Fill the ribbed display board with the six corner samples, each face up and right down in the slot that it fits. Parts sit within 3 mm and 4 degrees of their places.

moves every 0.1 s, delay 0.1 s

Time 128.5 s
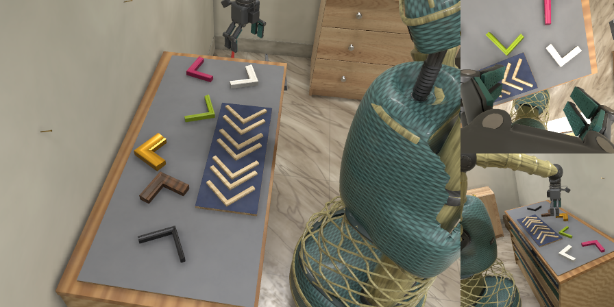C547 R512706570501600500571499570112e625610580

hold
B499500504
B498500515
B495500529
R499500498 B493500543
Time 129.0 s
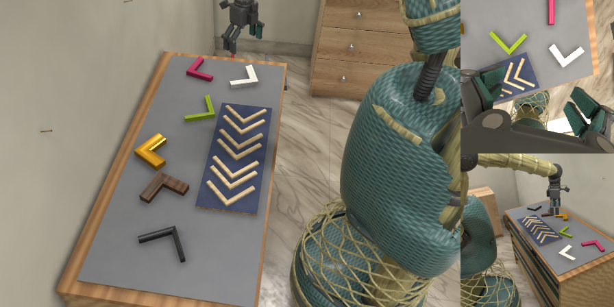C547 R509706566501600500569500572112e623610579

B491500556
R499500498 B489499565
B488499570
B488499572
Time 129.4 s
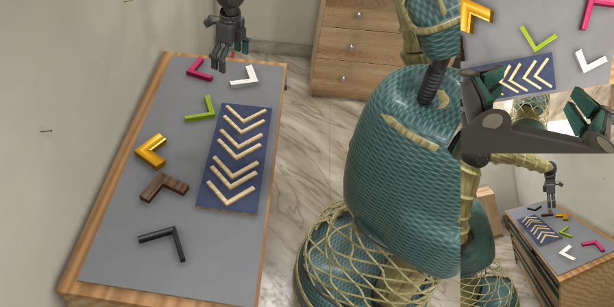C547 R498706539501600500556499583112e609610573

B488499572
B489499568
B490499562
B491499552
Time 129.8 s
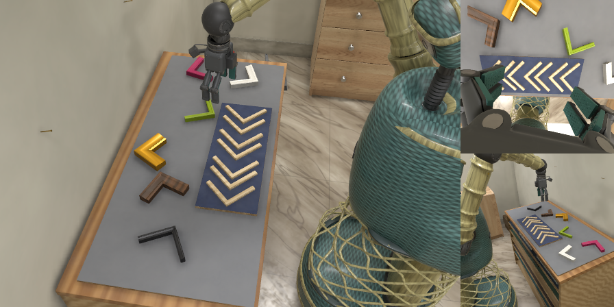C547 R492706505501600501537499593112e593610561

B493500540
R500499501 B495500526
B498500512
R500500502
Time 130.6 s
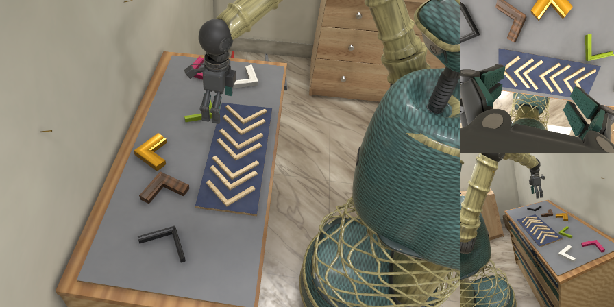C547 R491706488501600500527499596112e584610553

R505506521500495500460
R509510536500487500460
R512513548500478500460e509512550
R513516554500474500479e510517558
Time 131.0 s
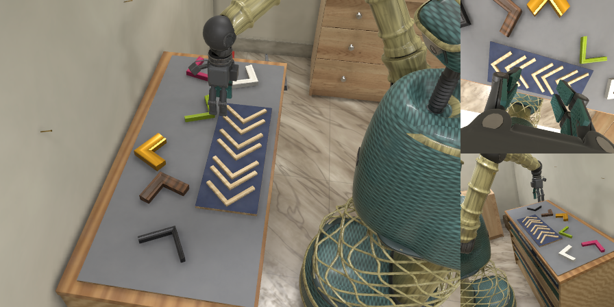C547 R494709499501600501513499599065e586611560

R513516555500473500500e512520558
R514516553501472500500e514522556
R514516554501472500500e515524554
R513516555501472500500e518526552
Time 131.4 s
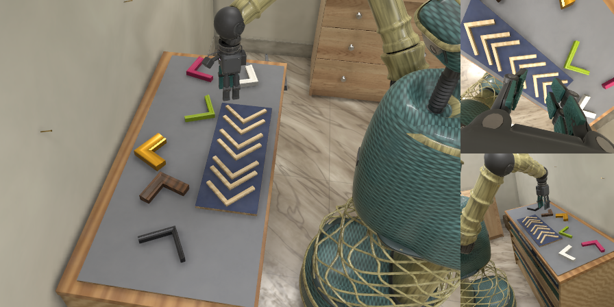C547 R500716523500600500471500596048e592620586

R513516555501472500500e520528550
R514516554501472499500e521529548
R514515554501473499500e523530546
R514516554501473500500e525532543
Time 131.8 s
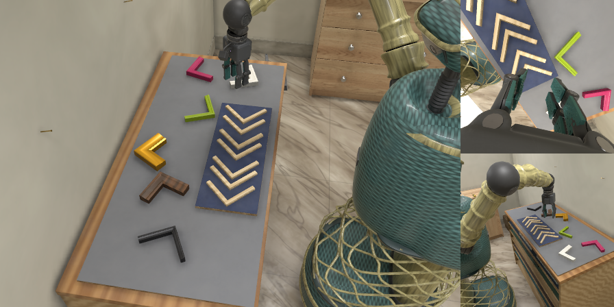C547 R505722544500600500438500579048e600632608

R513517554501472500500e526533541
R513518553501472500500e526534538
R513520553500472500500e527535535
R513521553501472500500e527536532
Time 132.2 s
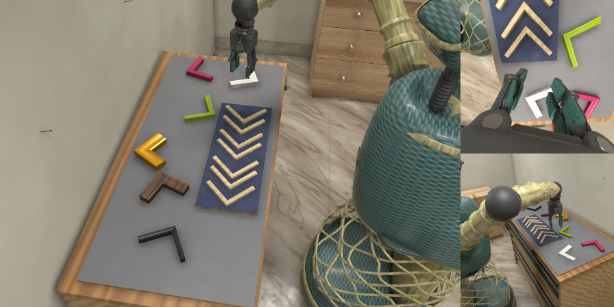C547 R511731570500600500409500542048e611647627

R513523552501472500500e527536529
R513524550501473500500e526536525
R512524549501474500500e525535522
R511523543501477500500
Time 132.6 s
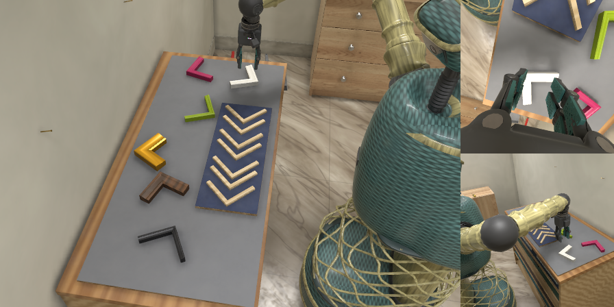C547 R516740590500600500400500507048e624663640

R509520536501482500500
R506514525501490500500
R503508515501496500500
R501504506
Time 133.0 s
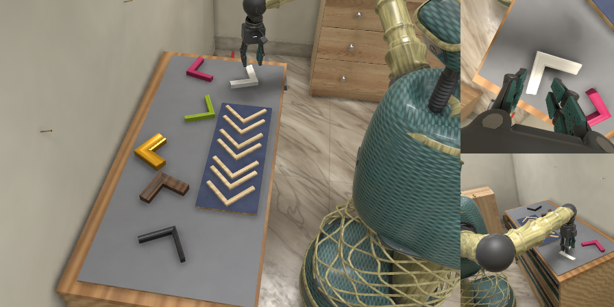C547 R520749606500600500402499480048e632674646

hold
R500500499
R500500499
hold
hold
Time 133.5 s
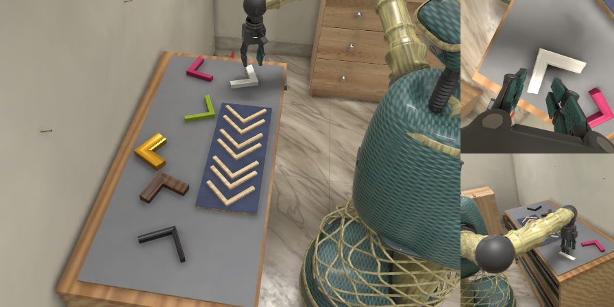C547 R521750607500600500402500479048e633675647

hold
hold
R499499499
hold
R500499499
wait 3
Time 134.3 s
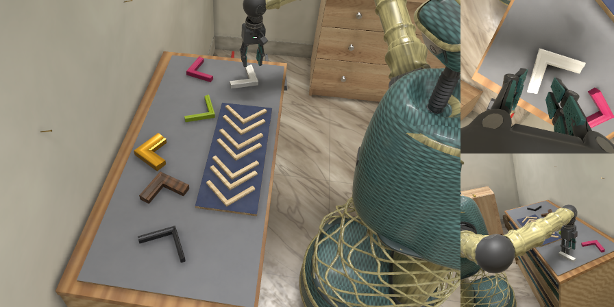C547 R520750607500600500402500479048e633675647

R500504498
R500510497
R500516497
R501519497e495508502
R501521498500499500500
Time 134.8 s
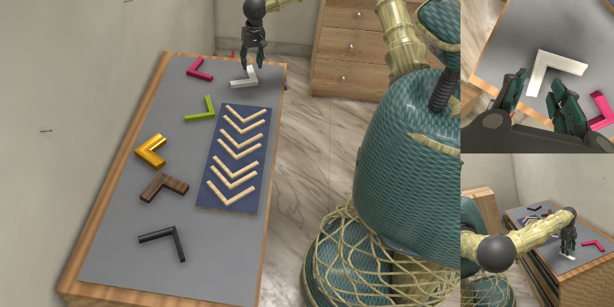C547 R520754606499600500402500479048e632675647

R500520499
R500514499
R500508499
R500503500
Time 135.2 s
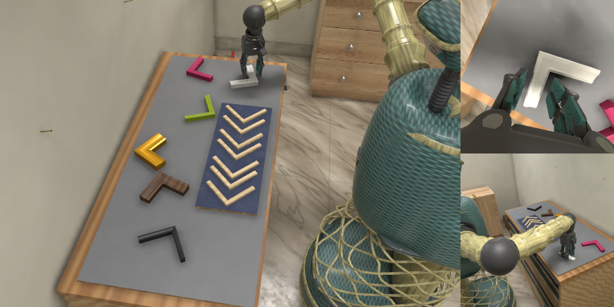C547 R521762606500600500402500478048e630678648

hold
hold
R500499499
R500500499500500500460
R500500499500500500460
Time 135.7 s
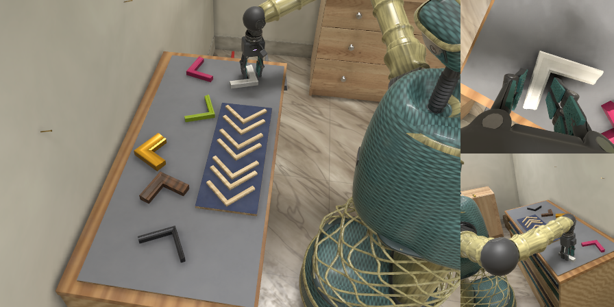C547 R521763606500600500402500478048e630678648

R500499500500500500460
R500499500500500500473
R500498499
R500490499
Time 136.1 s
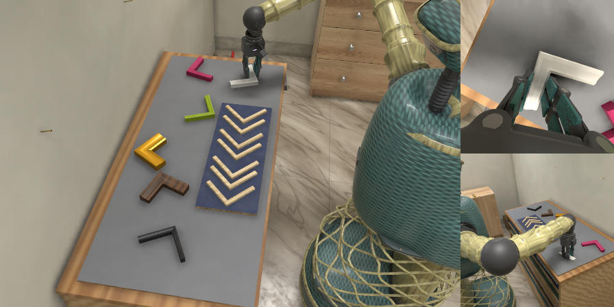C547 R521763606500600500402500478027e630678648

R500480498
R499468490500503500500e501490496
R498462478500506499500e496483493
R497471460500509499500e485477489
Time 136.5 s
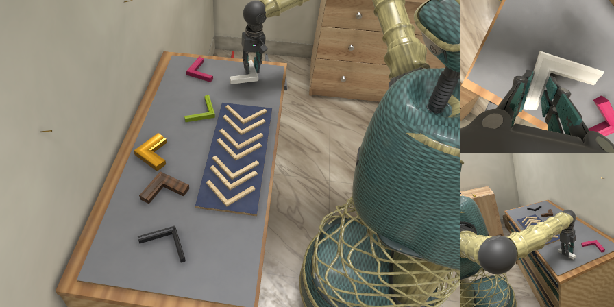C547 R521755604499600500402499480027e631676647

R496487446500512500500
R495497439499514500500
R494499438499514500500e467474479
R494500438499514500500e464475477
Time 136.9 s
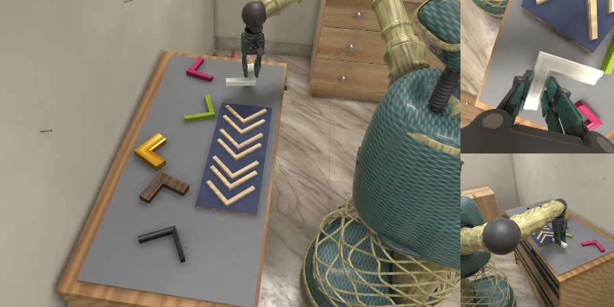C547 R519748584500600501400500497027e621664640

R495501438499514500500e464475474
R495500438499515500500e463474471
R495500438499515500500e463475468
R494500438499514500500e463475465
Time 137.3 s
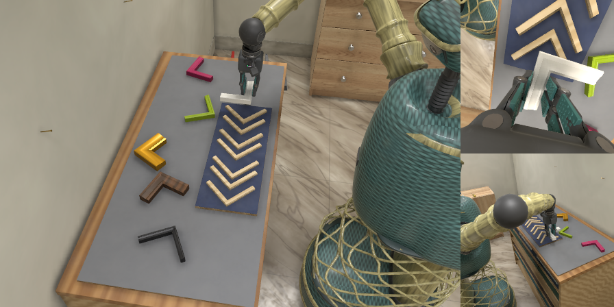C547 R517748557500600501402500519027e605652628

R495501437499514500500e462476461
R495500437499514501500e464477459
R495500437499514501500e465478456
R495500438498514500500e466480453
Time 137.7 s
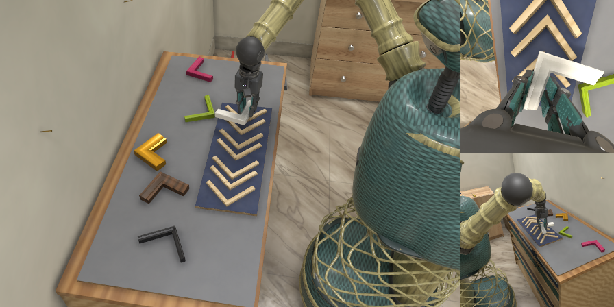C547 R515748534500600501407500537027e589641611

R495501438498515500500e468482451
R495500438499515500500e470484449
R495500437499514500500e472485446
R494500437499514500500e474487445
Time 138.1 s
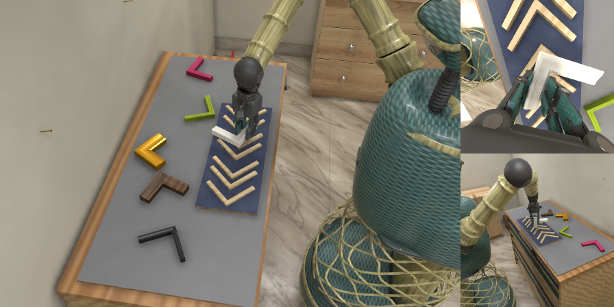C547 R513748505500600501419500558027e575633589

R494500438499514501500e477489445
R495500438499514501500e479491444
R495501440499514500500e482493445
R495508448499510500500e482499452
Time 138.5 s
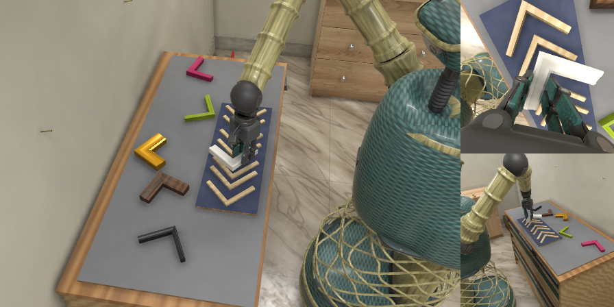C547 R511748481500600501431499572027e565628564

R496514460499505500500
R498517477
R498515491
R499509499
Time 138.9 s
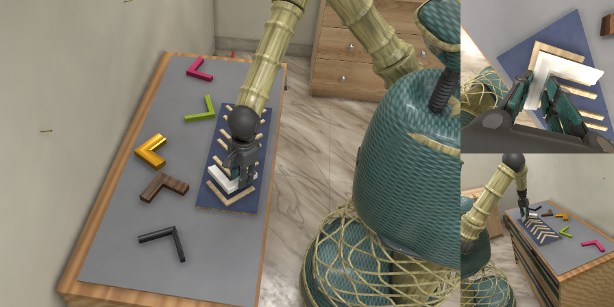C547 R509753461501600501440500580027e558628547

R500504500
hold
hold
hold
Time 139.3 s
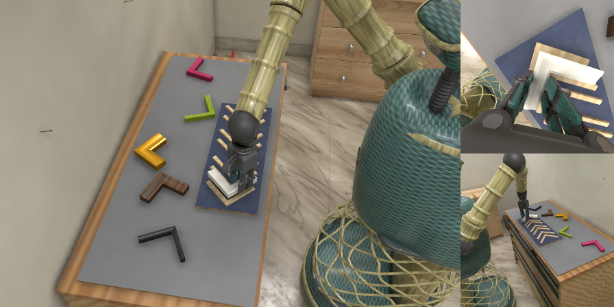C547 R509755460500600500440500580027e557629546

hold
R500500500
hold
R500501501
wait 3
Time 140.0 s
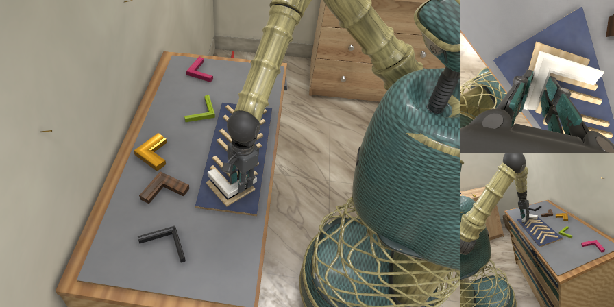C547 R509756461500600500440500580027e557629546

hold
R500501502
R500503503
R500504503501500500500
R499504502
R499504501
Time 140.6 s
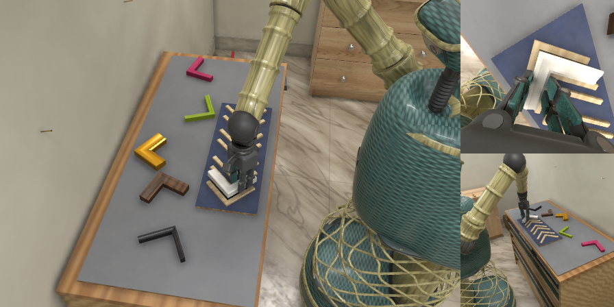C547 R509757461500600500440500580027e557629546

R500505501
R500506501
R500505500
R500505499
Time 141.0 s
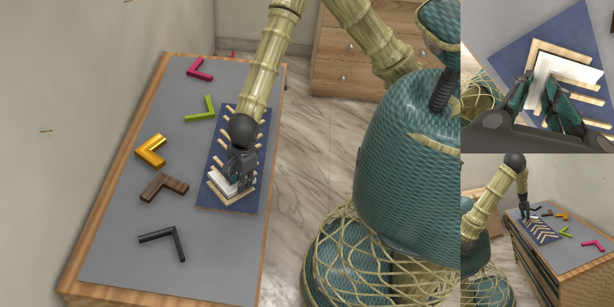C547 R509759462500600501440499580027e556630545

R500504500
R500502500
R500502500e497503502
Re498503502
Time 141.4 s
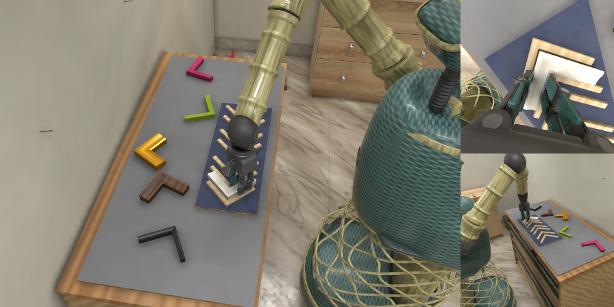C547 R509760462500600501440499580027e555630545

hold
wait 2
R500500500
hold
hold
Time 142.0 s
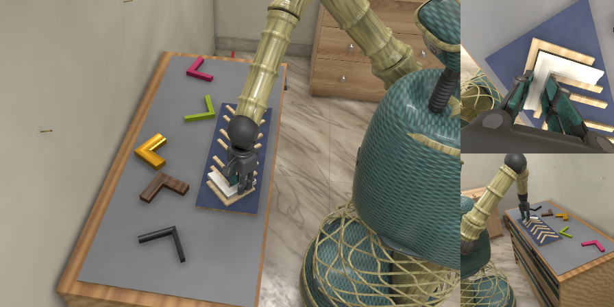C547 R509760462500600501440499580027e555631545

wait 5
R500500500500500500510
R500500500500500500505
hold
hold
hold
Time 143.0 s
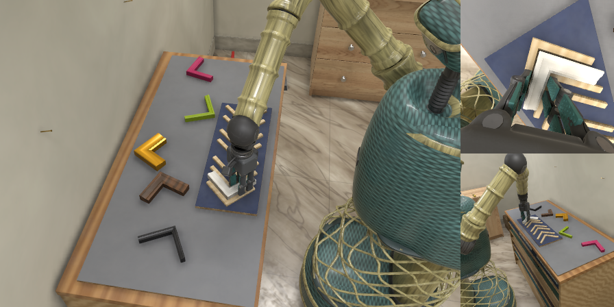C547 R509760462500600501440499580032e555631545

R500498500
R500495499
R501489499
R500484499
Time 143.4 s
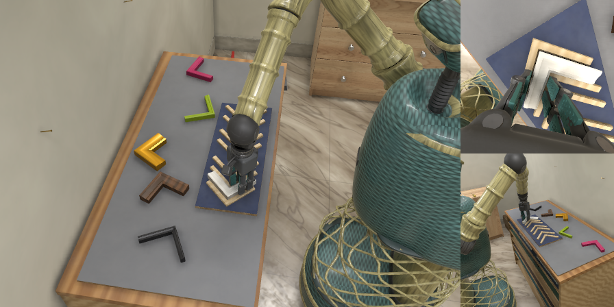C547 R509759462500600501440499580032e556630546

R495478495500497500500
R489476489500492500500
R478483476500481500500e483516496
R468494465500472500500e469530487
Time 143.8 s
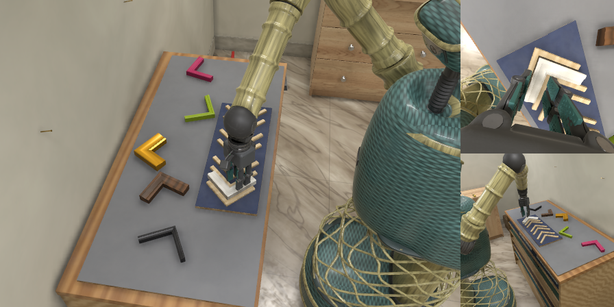C547 R505749458500600501433499574032e557629547

R462501459500468499500e464536480
R462502458500467500500e465537476
R462502458500466501500e468537473
R462502458499466501500e471538471
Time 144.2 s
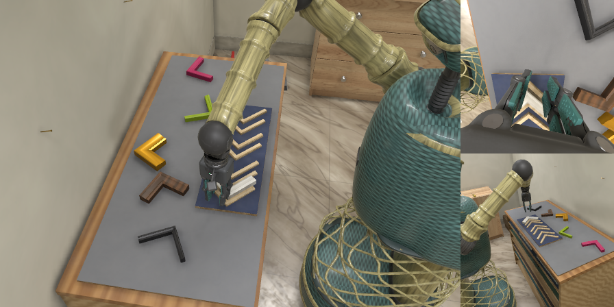C547 R489749441501600501406500535032e543643539

R462503458499467501500e474538469
R462502459499467501500e477538465
R464502461499470501500e481535464
R468502465500474501500e486531465
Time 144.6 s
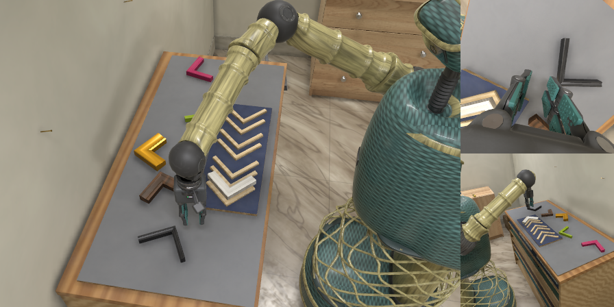C547 R473749423501600500401501486032e532660525

R476502474500483501500e492522472
R485502483499492502500e495514482
R492501491e498506491
R498501497
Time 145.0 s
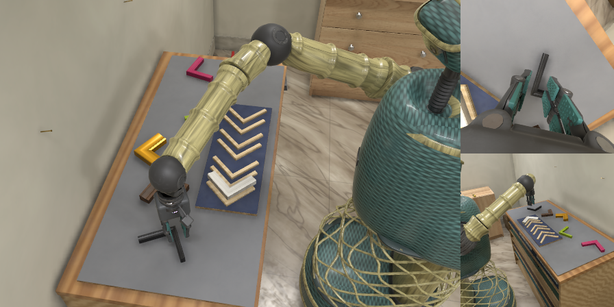C547 R464750414500600500406500466032e527670513

hold
R500501500500500500500
hold
hold
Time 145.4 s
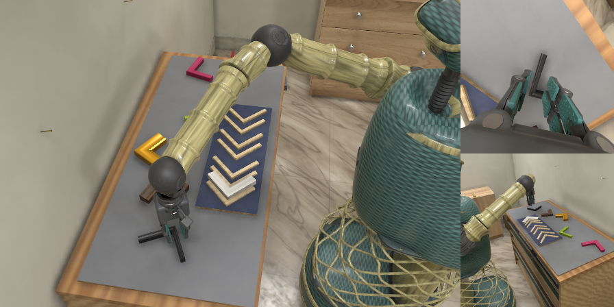C547 R463751413500600500406500466032e527671512

hold
R500504500
R500510499
R500516499
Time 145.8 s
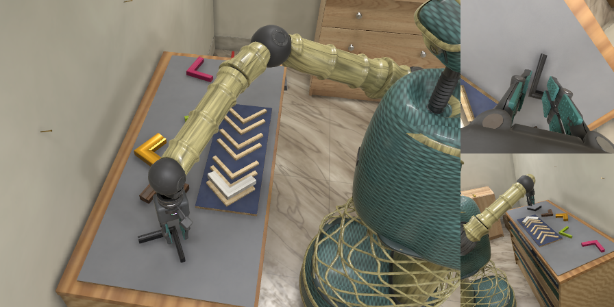C547 R463752413500600500406500466032e527671512

R500519499
R501521500
R500519500
R500514500e496509499
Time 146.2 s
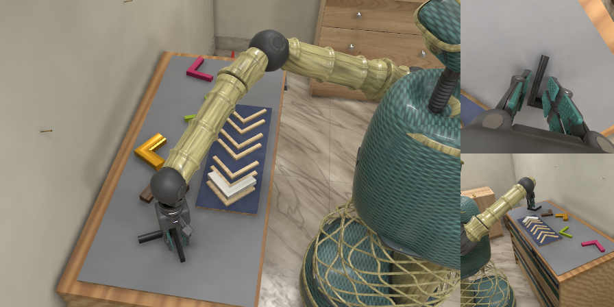C547 R464760413500600500406500466032e526674511

R500508500e497507501
R500504500
hold
hold
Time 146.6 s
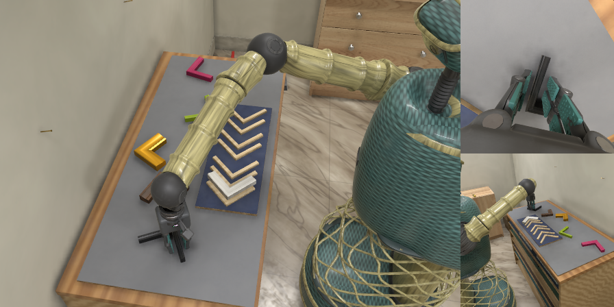C547 R463764413500600500406500466032e525677511

R501500500500500500468
hold
hold
hold
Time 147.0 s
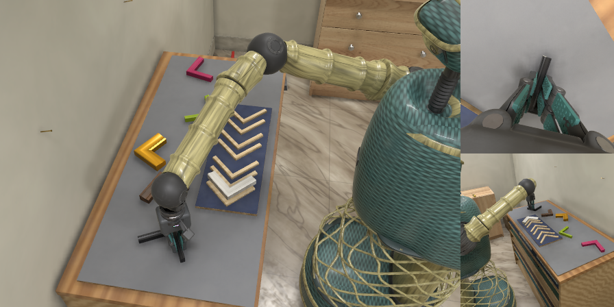C547 R464764413500600500406500466013e525677511

R500498500
R500490500
R500480501500501500500
R503470506500508500500
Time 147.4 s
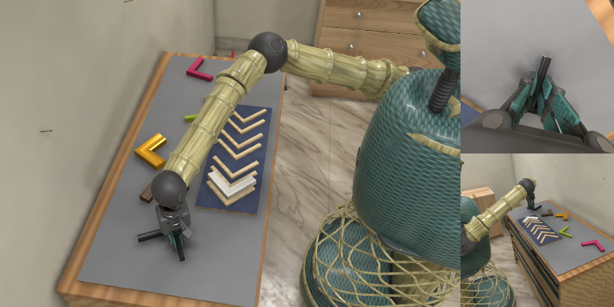C547 R463761413500600500406500466013e525676511

R506465512500517500500e510474511
R509472518500525500500e510474516
R510485521500531499500e511476517
R511495524500534499500e511476517
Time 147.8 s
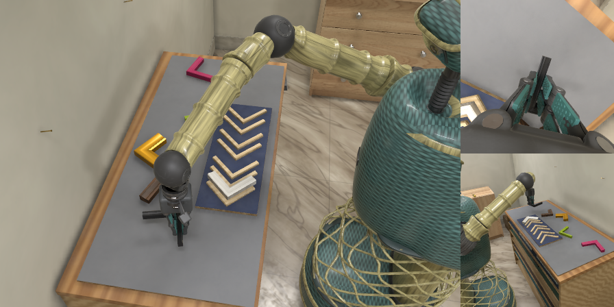C547 R466749417499600500401499488013e529666516

R512499524500535499500e512476516
R512499525500535500500e513476515
R512499525500534500500e514477514
R512499525500534499500e515477512
